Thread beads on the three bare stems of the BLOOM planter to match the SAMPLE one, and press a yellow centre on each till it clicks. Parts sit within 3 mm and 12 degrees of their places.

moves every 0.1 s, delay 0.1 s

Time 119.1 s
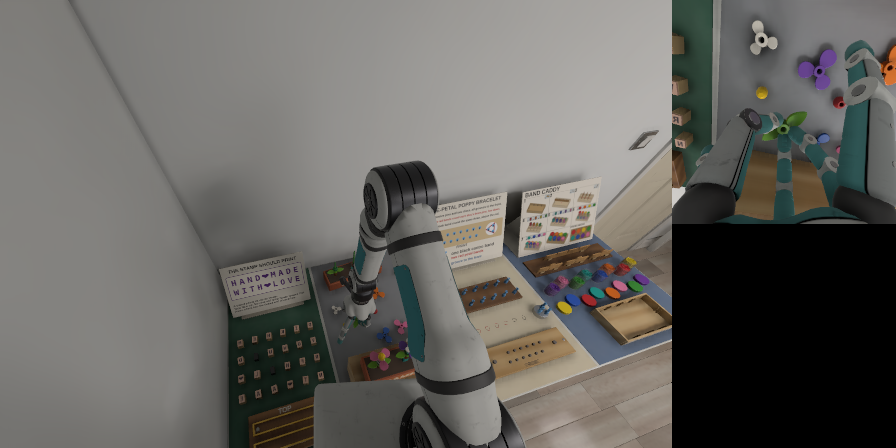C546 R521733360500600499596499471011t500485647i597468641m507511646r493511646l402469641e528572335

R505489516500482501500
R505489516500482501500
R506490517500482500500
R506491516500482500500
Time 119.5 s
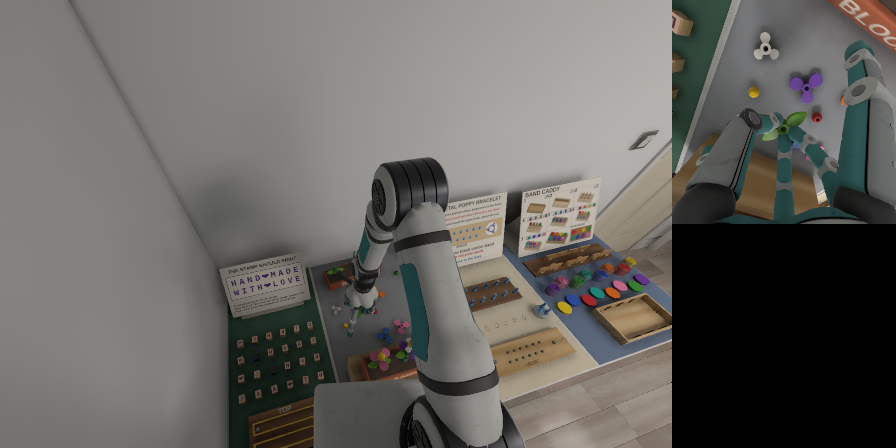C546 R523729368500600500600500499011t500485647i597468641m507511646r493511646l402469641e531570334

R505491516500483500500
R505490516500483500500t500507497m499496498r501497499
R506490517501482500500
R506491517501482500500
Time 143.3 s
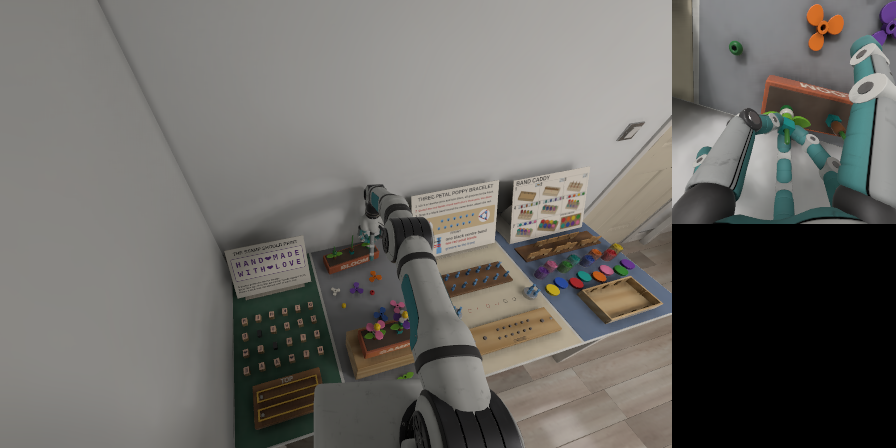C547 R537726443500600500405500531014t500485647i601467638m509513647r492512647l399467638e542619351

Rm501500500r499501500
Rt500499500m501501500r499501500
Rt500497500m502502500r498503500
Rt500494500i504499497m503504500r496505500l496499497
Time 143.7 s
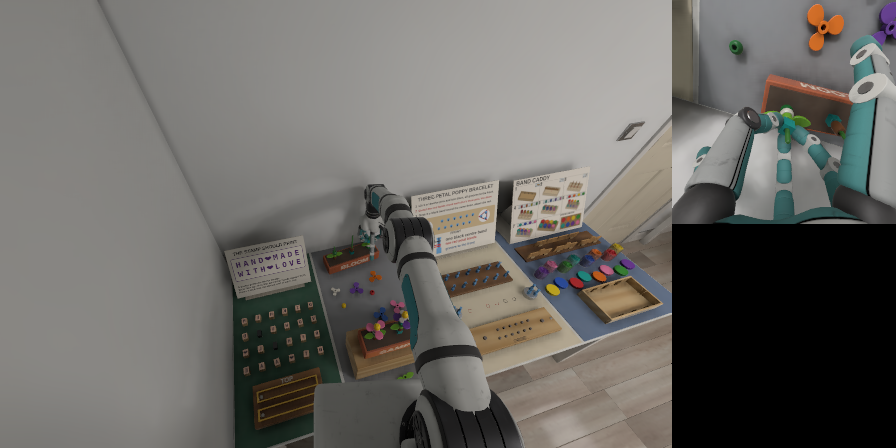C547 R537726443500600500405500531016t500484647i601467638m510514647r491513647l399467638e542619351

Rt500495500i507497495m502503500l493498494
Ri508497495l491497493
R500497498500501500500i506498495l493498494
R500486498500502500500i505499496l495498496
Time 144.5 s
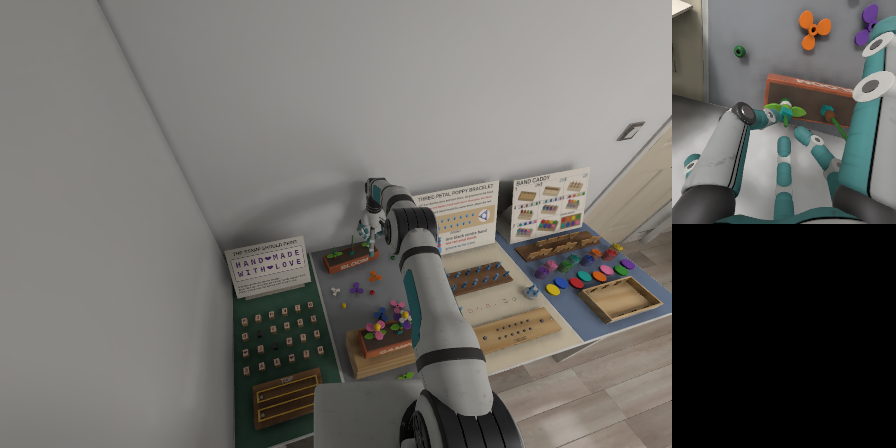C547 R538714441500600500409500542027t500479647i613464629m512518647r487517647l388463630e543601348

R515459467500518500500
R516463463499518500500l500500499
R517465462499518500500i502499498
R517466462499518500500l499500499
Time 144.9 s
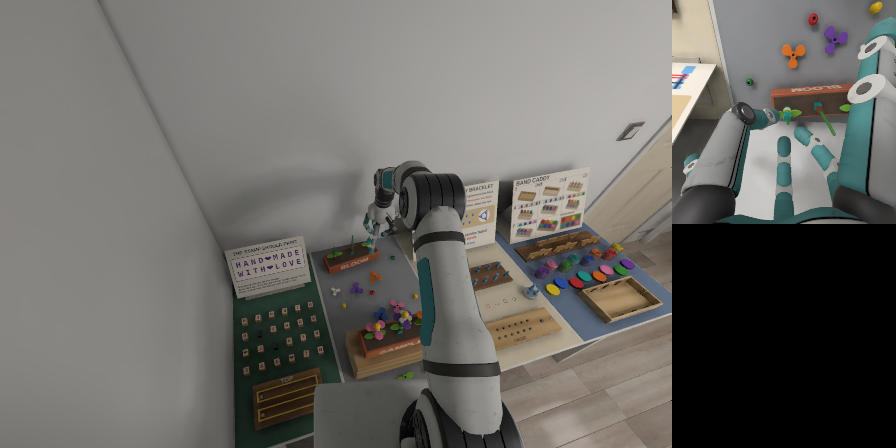C546 R544696427500600501424499565027t500479647i611464631m512518647r487518647l389463631e546575339

R517466461499519500500
R518467461499519500500i500500499l498500498
R518468461499518500500l496499496
R518469460499518500500
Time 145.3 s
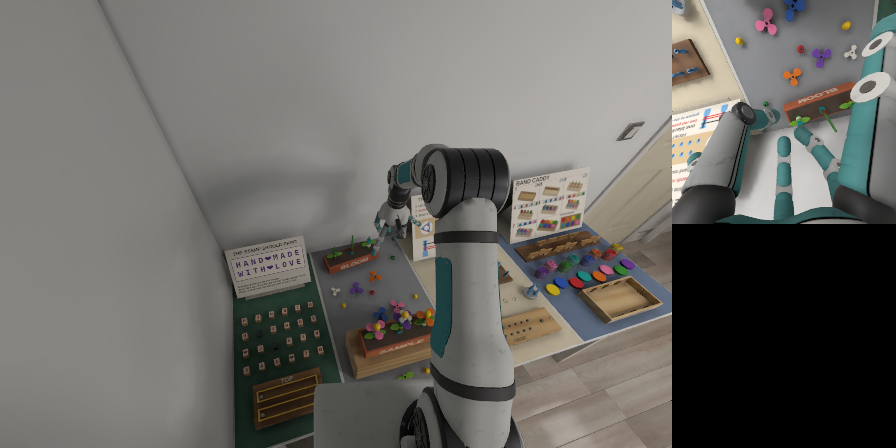C546 R551682410500600501445499584027t500479647i612463630m512518647r487517647l390464632e549557325

R517470461499517500500l498499498
R515475467499514500500i500500501l498499498
R511482476499511500500l496499497
R506490488499506500500i500500501
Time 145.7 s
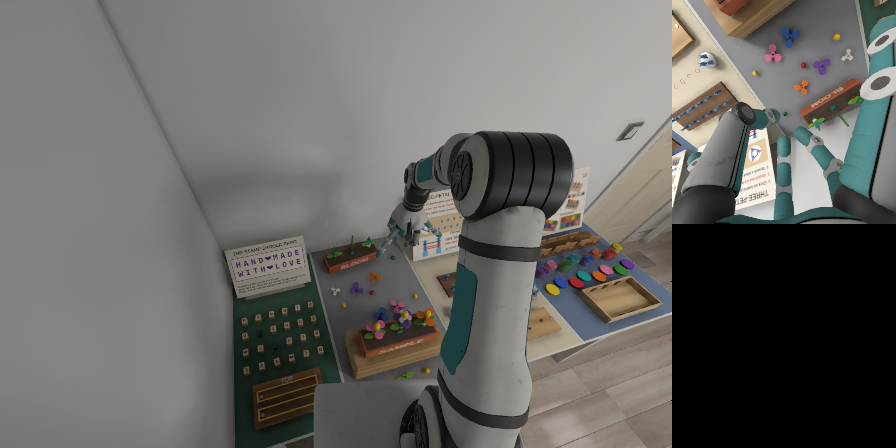C546 R558670395500600501467499594027t500479647i613463629m512518647r487517647l390464632e551547312

Rl498500498
hold
Ri501500499
R501499498
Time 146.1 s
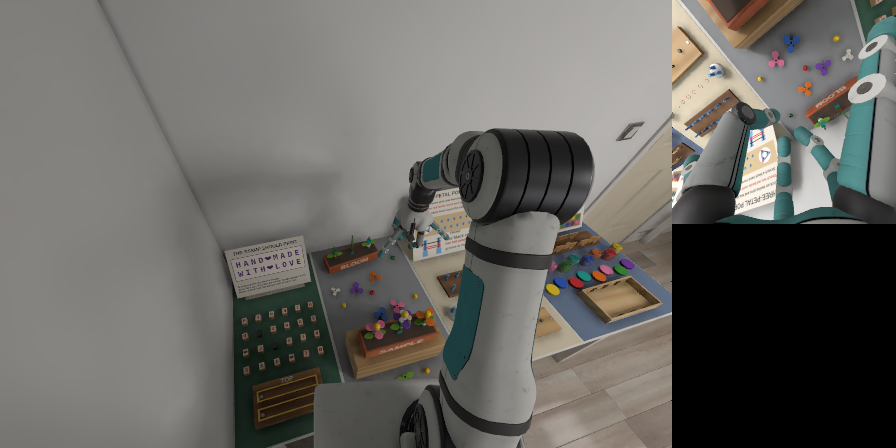C546 R558669393500600500470500595027t500479647i611464630m512518647r487517647l387464629e551546311

B494499500
B483496500
B471494500
B460491500
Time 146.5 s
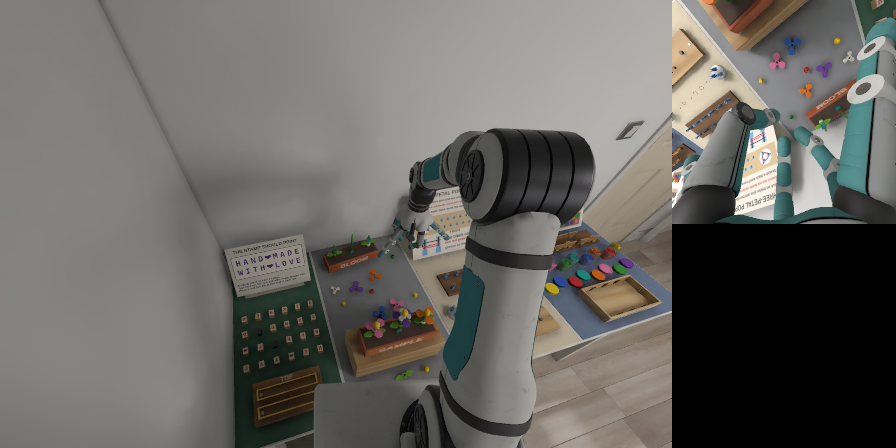C547 R559669392500600500470501595027t500479647i611464631m512518647r487517647l387464629e552546306

B451489500
B445488501
B441488501
B439487500
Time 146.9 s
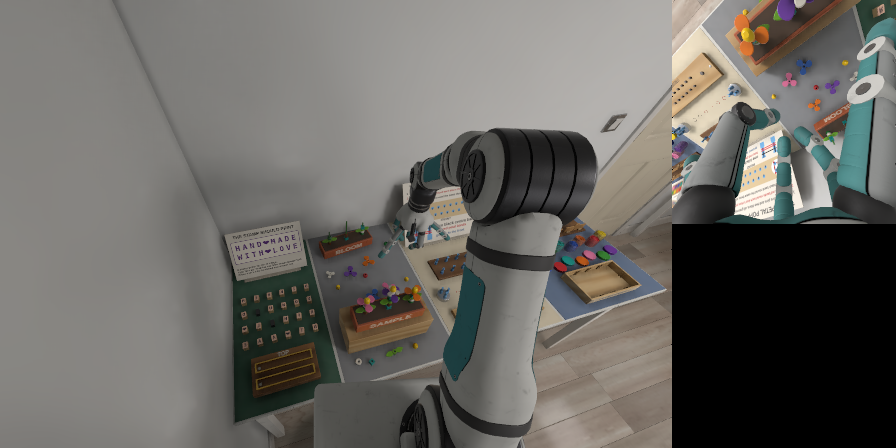C546 R559669393500600500470500595027t500479647i611464631m512518647r487517647l387464629e552546307

B439487500
B441487500
B447488500
B454490500
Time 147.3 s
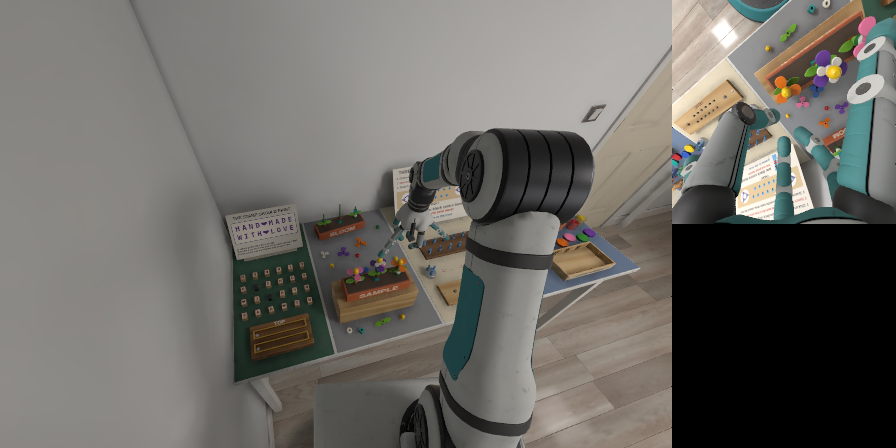C546 R558669393500600500470500595027t500479647i611464631m512518647r487517647l387464629e551546311

B463492500
B474494500
B486497501
hold
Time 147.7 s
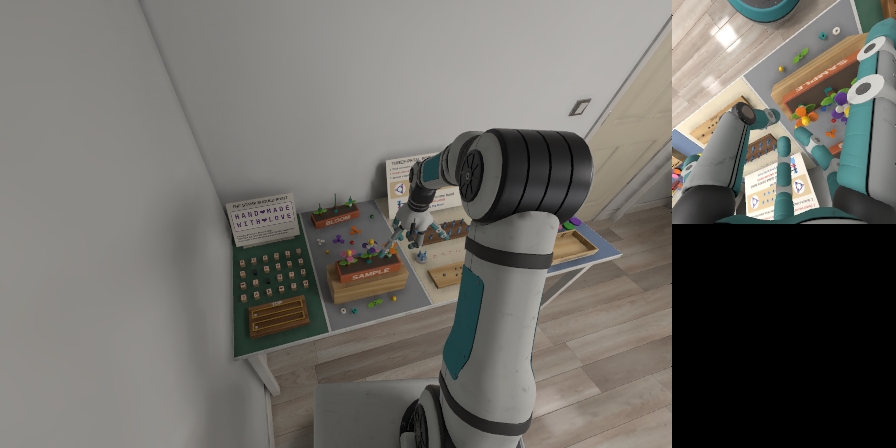C546 R558668394500600500470500595027t500479647i611464631m512518647r487517647l387464629e550546312

hold
hold
hold
hold
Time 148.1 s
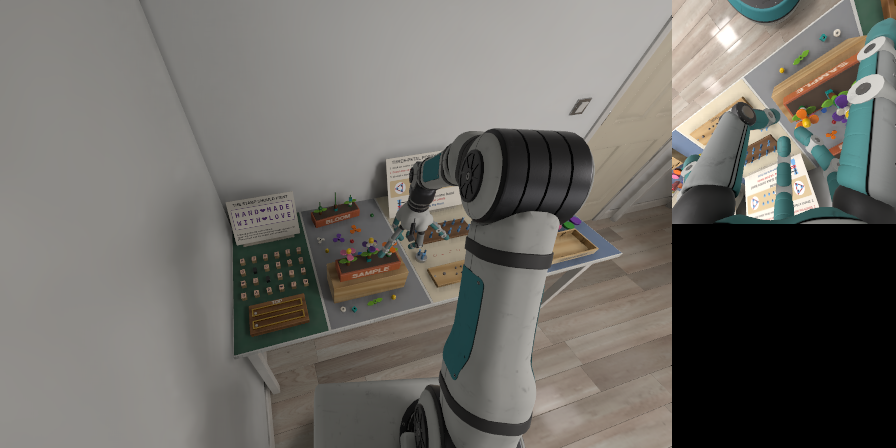C546 R559669393500600500470500595027t500479647i611464631m512518647r487517647l387464629e551546311

R502509495501504499500
R503522493502509498500
R504533491502513498500
R505540488502516497500
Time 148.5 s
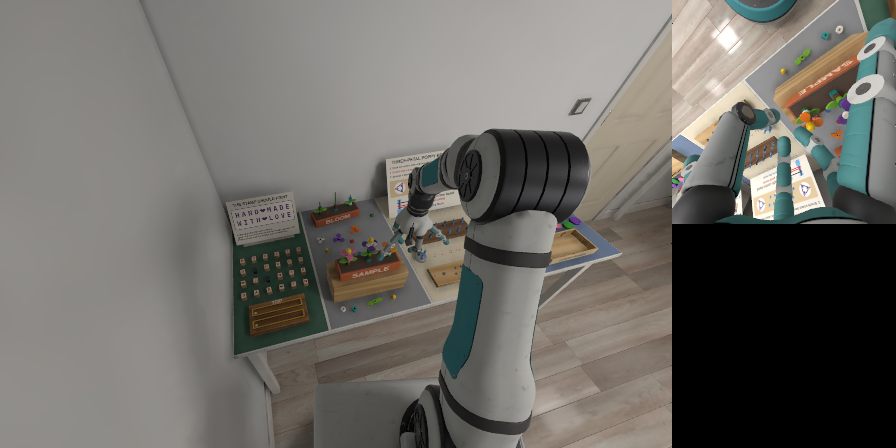C546 R559675392502600501478499598027t500479647i611464631m512518647r487518647l387464629e551548314

R506544487502517496500
R506544487502517496500
R505544487502518496500
R505544488501518495500
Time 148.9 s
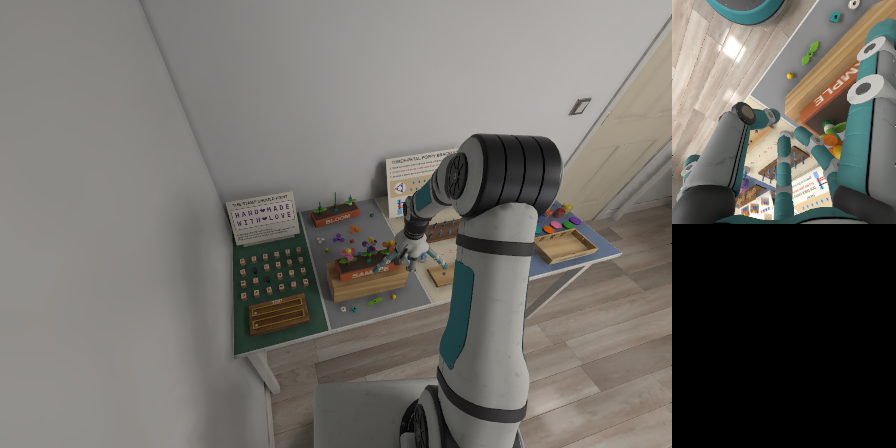C546 R562695386508600502505497600027t500479647i611464631m512518647r487517647l387464629e551555322

R505544488501517495500
R504544489501517496500
R504544489501517496500
R505544489500518495500
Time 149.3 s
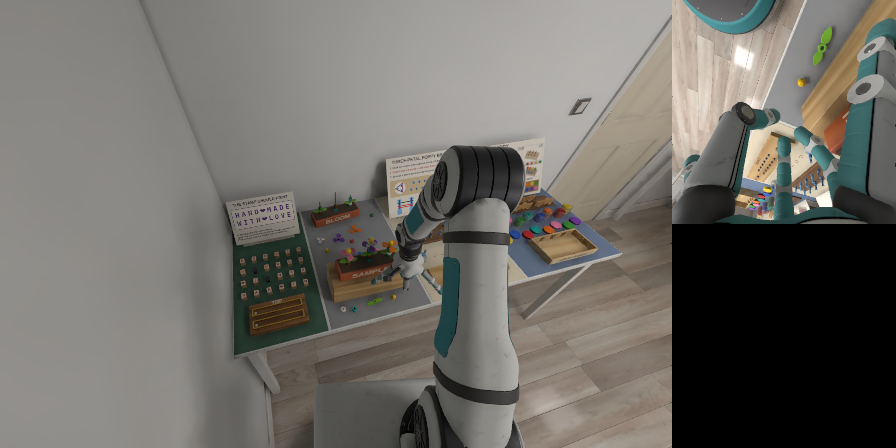C546 R564715382515599500531495595027t500479647i611464631m512518647r487518647l387464629e551566333

R505544490500518495500
R504543492500517496500
R502536494500514497500
R501526496500510497500
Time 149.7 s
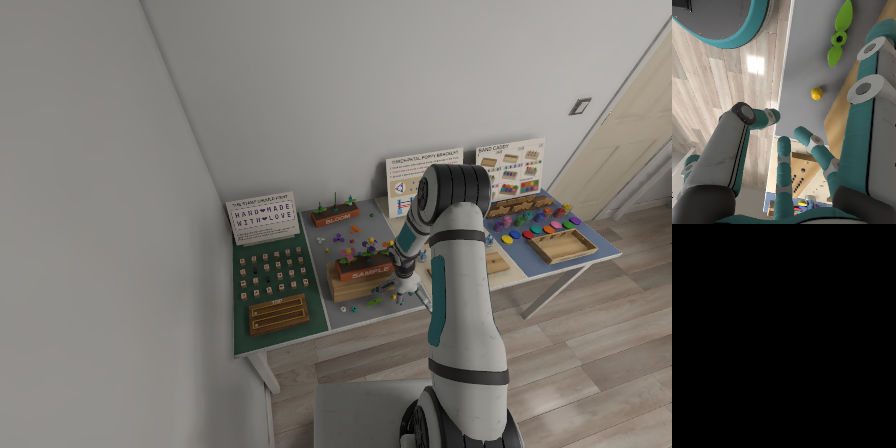C546 R566735378521598494554493584027t500479647i611464631m512518647r487517647l387464629e550581342

R501513498500505498500
hold
hold
hold
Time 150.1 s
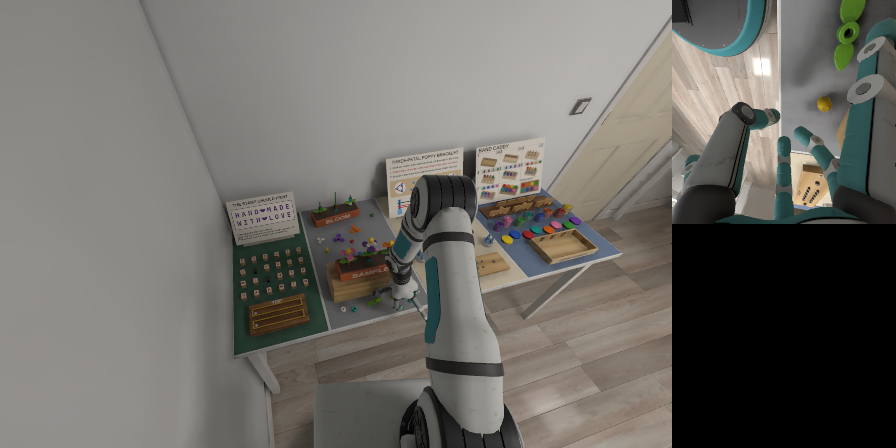C546 R566740377523597492560492580027t500479647i611464631m512518647r487518647l387464629e550585344

hold
hold
hold
R500500500
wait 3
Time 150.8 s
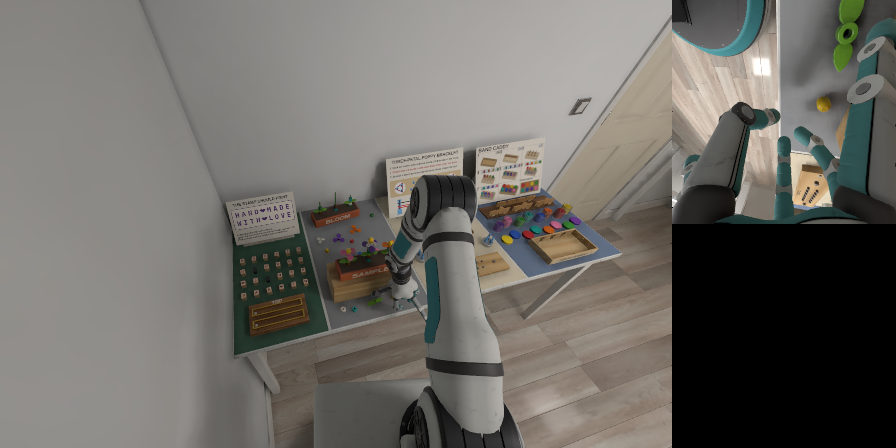C546 R566740377523597492559492580027t500479647i611464631m512518647r487517647l387464629e550585344

R499503500
R498507501
R499510500
R500510499
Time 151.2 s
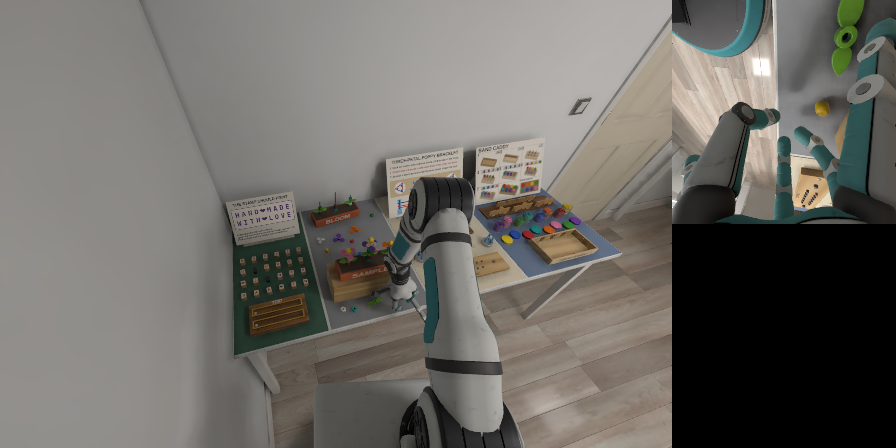C546 R565743378523597492559492580027t500479647i611464631m512518647r487518647l387464629e549588345

R501507499
R501504499
R502501495
R502500491
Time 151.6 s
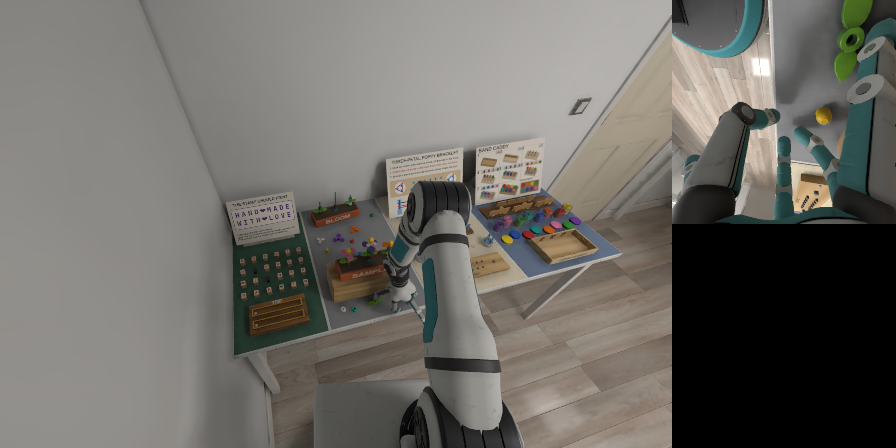C546 R565746378523597492559492580027t500479647i611464631m512518647r487518647l387464629e549590346

R502499490
R502499490
R502499489
R502499489
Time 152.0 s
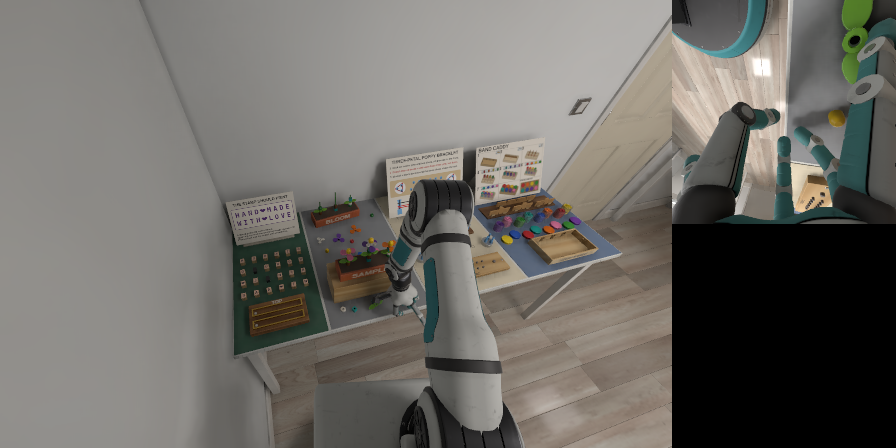C546 R566746373523597493559492580027t500479647i611464631m512518647r487518647l387464629e550588345

R502499489
R501499491
R501498495
R501496499
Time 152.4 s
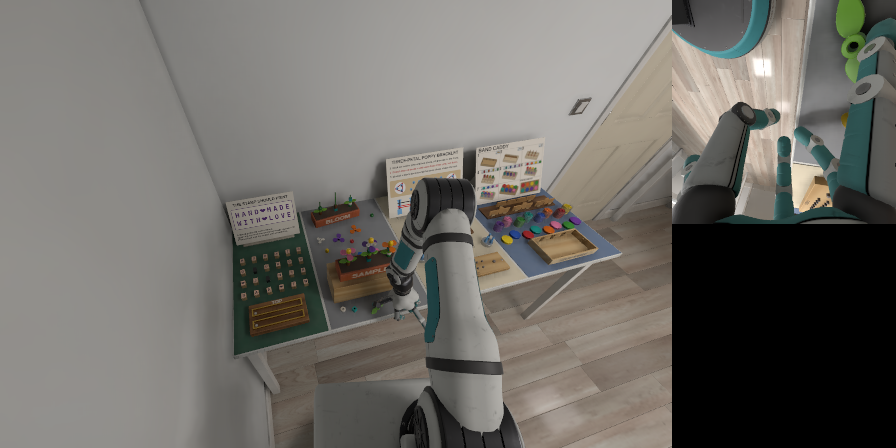C546 R566746370523597492559492580027t500479647i611464631m512518647r487517647l387464629e551587345

R500486501
R500479501
R500484500
hold
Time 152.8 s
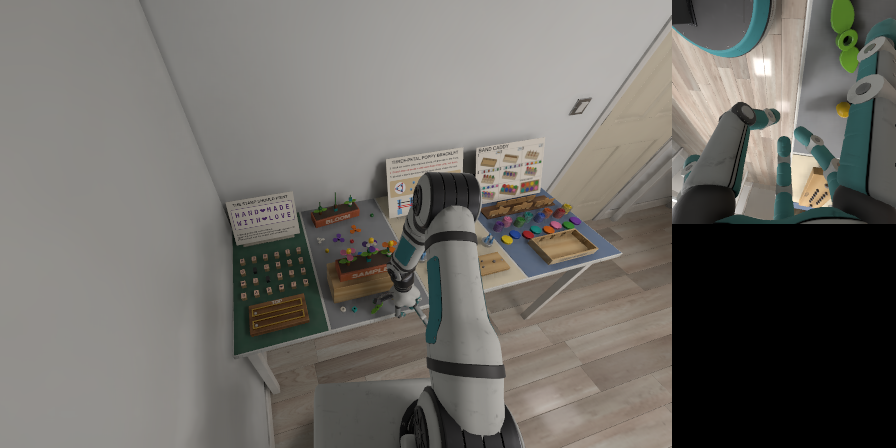C546 R566740370523597493559492580027t500479647i611464631m512518647r487517647l387464629e550583343

hold
hold
hold
R497499500500497501500m500499499
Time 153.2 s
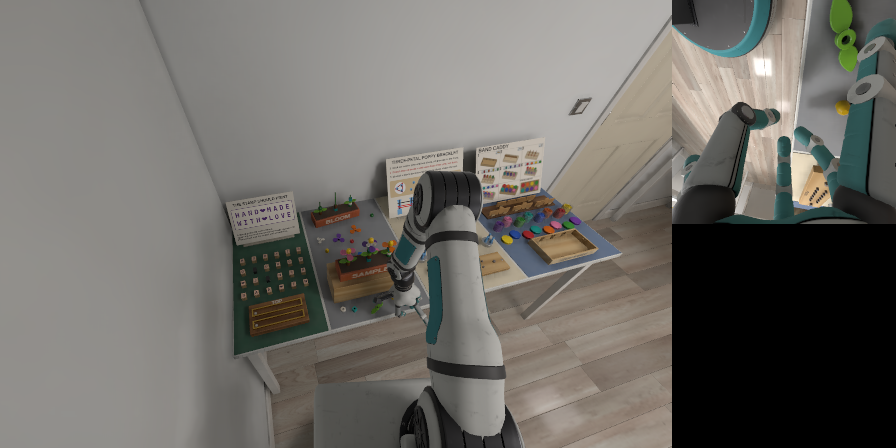C546 R566739370523597492559492580027t500479647i611464631m512518647r487517647l387464629e550582342

R493498501500492502500
R489498501501487503500
R487498501501484504500
R486498501501483504500
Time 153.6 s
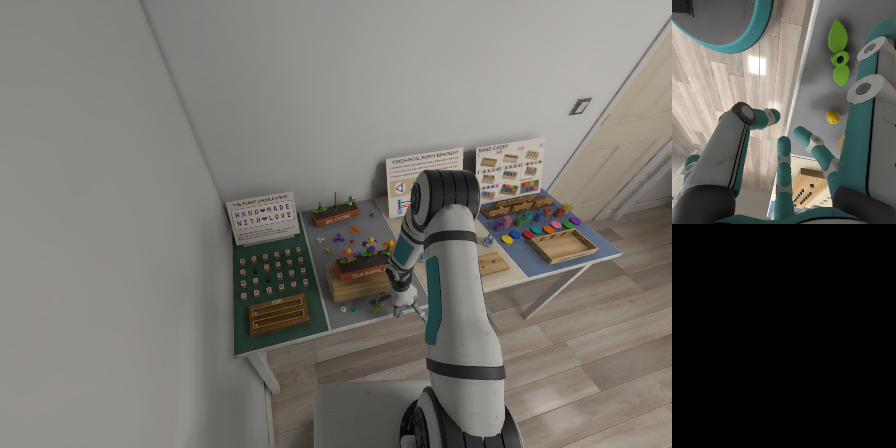C546 R561739371520598497544494589026t500479647i611464631m512517646r487517647l387464629e548580342

R486498502501483504500
R485498502500483504500
R485498502500483504500
R485498502500483504500
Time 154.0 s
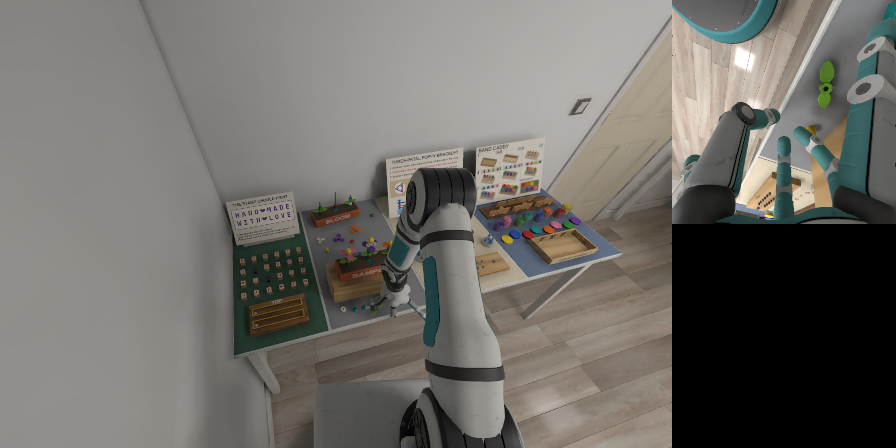C546 R555738373514599502520495598026t500479647i611464631m512517646r487517647l387464629e546579341

R486499502499482504500
R486500502499482504500
R486500502499483504500
R485500502498483504500
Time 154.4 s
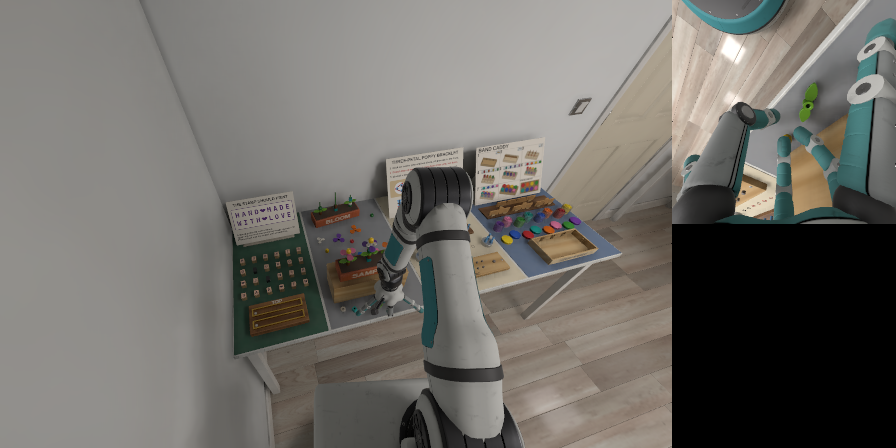C546 R548738374508600503493497600026t500479647i611464631m512517646r487517647l387464629e544579341

R485502502498483504500
R487504501498482504500
R489506501498483504500
R494507501498486503500
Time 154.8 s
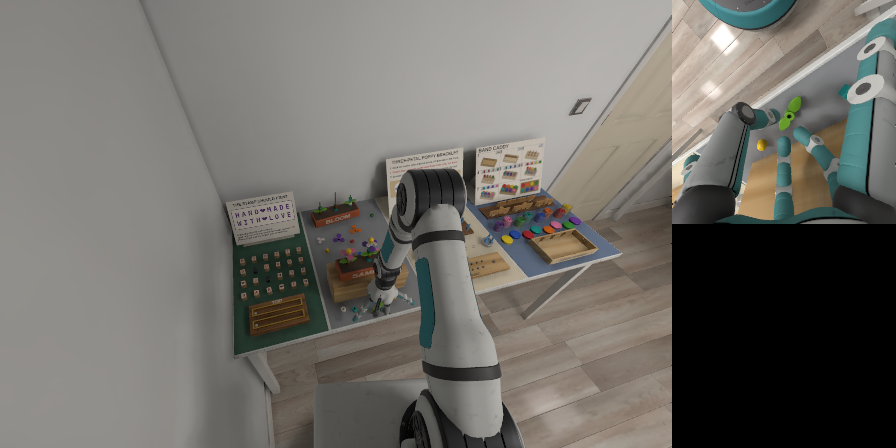C546 R541740375502600501467499595026t500479647i611464631m512517646r487517647l387464629e542581342

R499507500499489502500
R501504499
hold
hold
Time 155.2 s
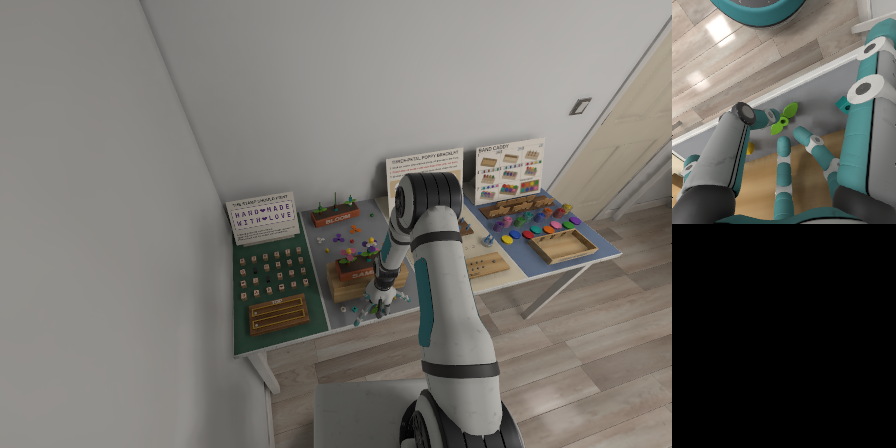C546 R541742375500600500458500591026t500479647i611464631m512517646r487517647l387464629e542583343

hold
hold
R501489500t500496500m503504500r498503500
R501477499499499501500t500495500r497504500
R501468499500495501500t500496500
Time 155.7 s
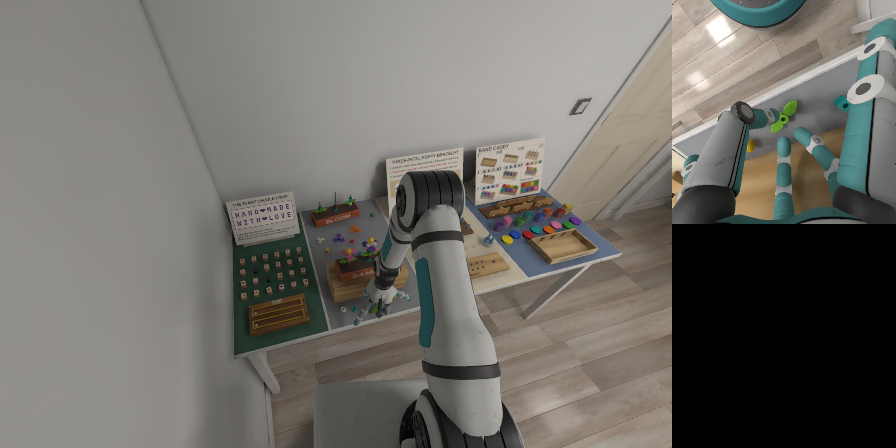C546 R541738375500600500458500591032t500476647i611464631m514519646r486519646l387464629e543579341

R502464499500491500500
R503465499500488500500
R504472499500485500500
R505494499500484500500
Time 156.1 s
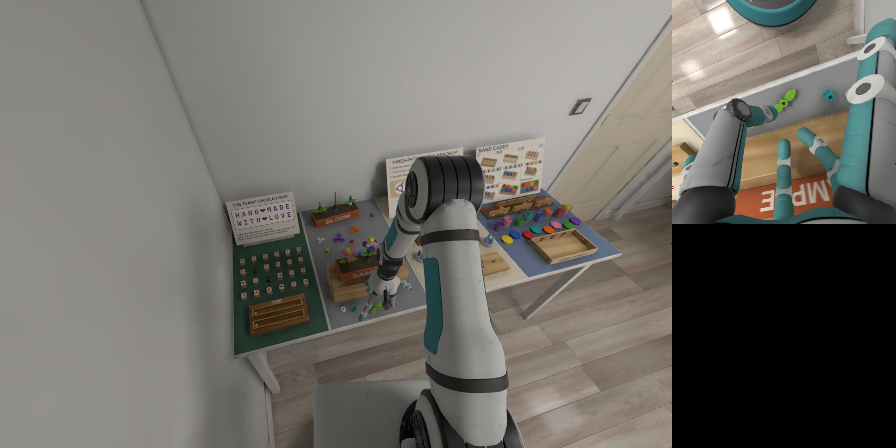C546 R541725375499600500445499584036t500474647i611464631m515521646r485521647l387464629e544569335

R505517500499484500500
R503532500499487500500
R502537499500491500500
R501533499501495500500
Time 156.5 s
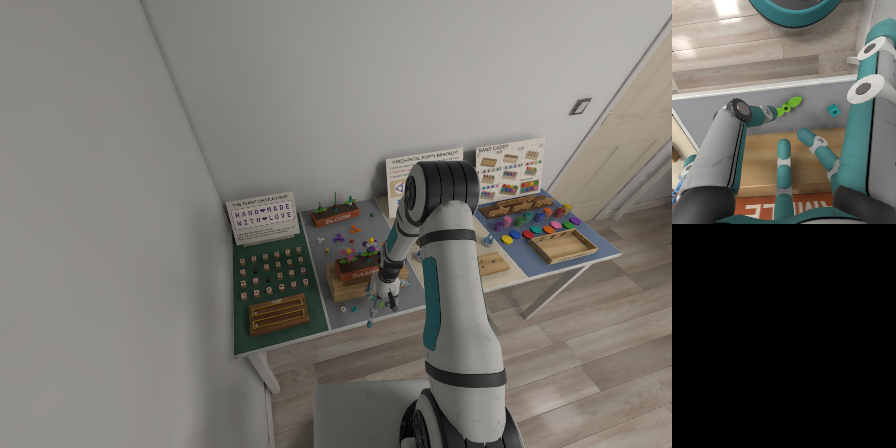C546 R543735375500600499427500569036t500474647i611464631m515521646r485521647l387464629e544577340

R501525499
R500513498
hold
R501499499
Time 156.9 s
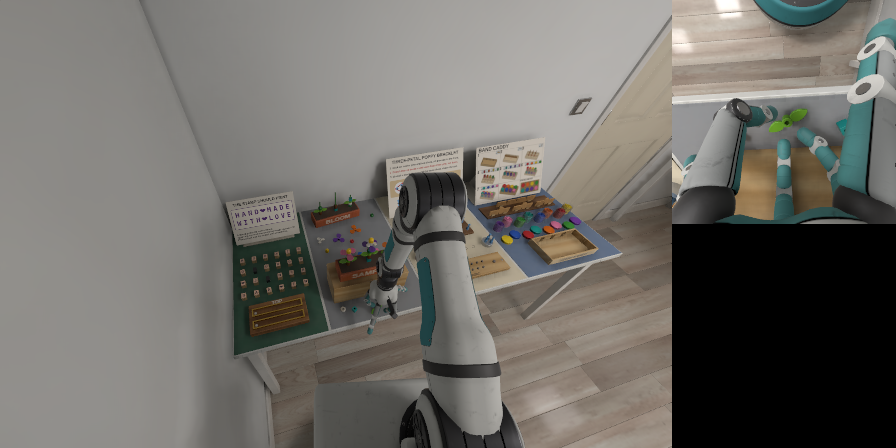C546 R543742375500600500426500568036t500474647i611464631m515521646r485521647l387464629e544583343

hold
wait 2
R501502500500499500500
R501506500500498500500
R501510500500498500500
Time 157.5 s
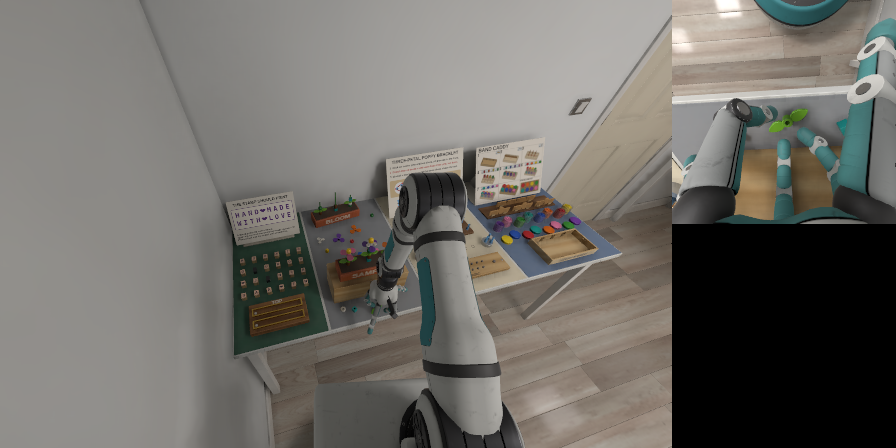C546 R543743375500600500426500567036t500474647i611464631m515521646r485521647l387464629e544584344

R501512500
R500511499
R500508499
hold
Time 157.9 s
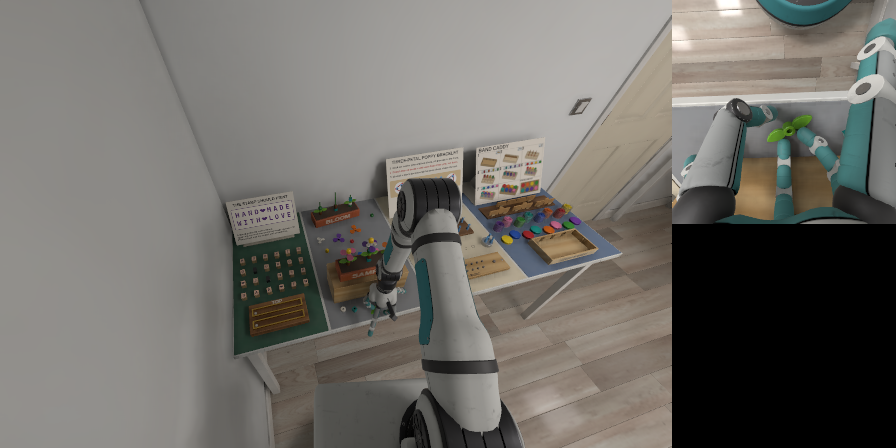C546 R543748375500600500425500566035t500474647i611464631m515520645r485521647l387464629e544588345

R502504498m501502502
hold
R502503498m501503503
hold
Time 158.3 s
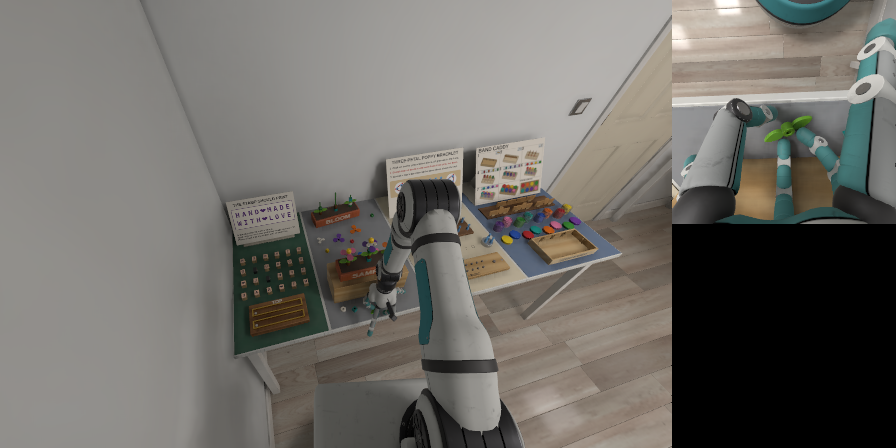C546 R543748376499600500425499566035t500474647i611464631m515519645r485521647l387464629e545588346

hold
R501496498m501504504
R501489498501500498500
R502481498m501501501
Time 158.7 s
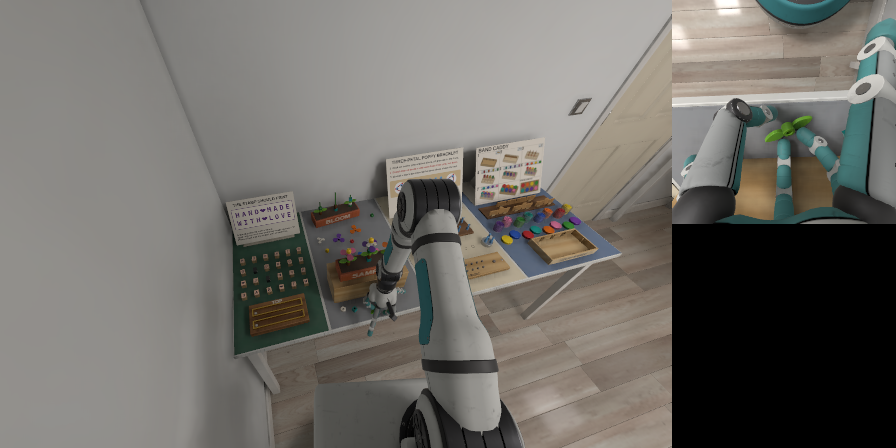C546 R543748375499600500425499566036t500474647i611464631m515521647r485521647l387464629e544588345

R502477498500500499500m500498498
R502491498m499498498
R501506499
R500508499
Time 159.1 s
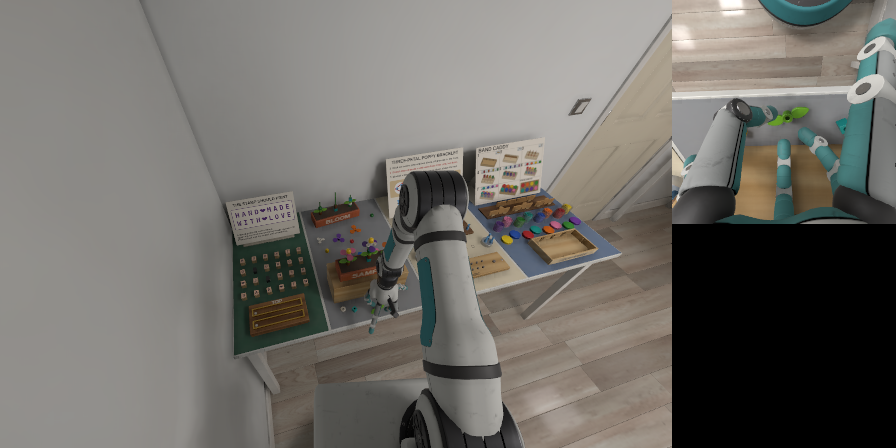C546 R543741375501600500425500566036t500474647i611464631m516521647r485521647l387464629e544582343

hold
R501499499
hold
hold
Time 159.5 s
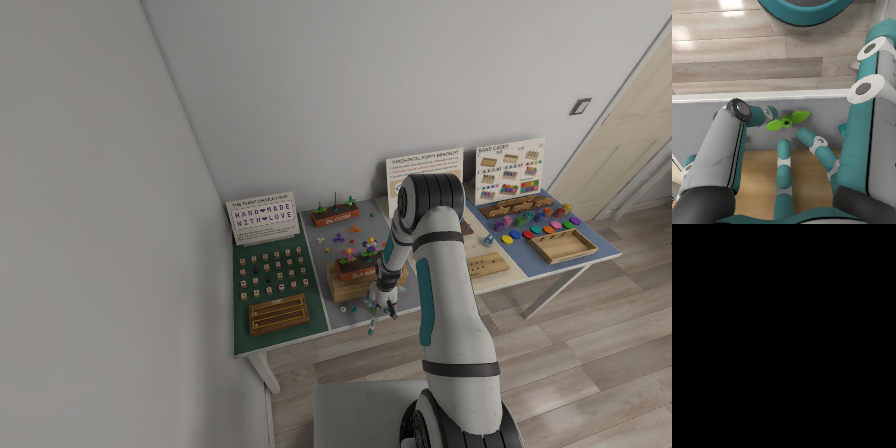C546 R543743375501600500425501566036t500474647i611464631m515521647r485521647l387464629e544584343

hold
R499501500500504501500t500503500m498497500r502497500
R498502501500508501500t500505500m497496500r503496500
R498503502500510500500r503496500
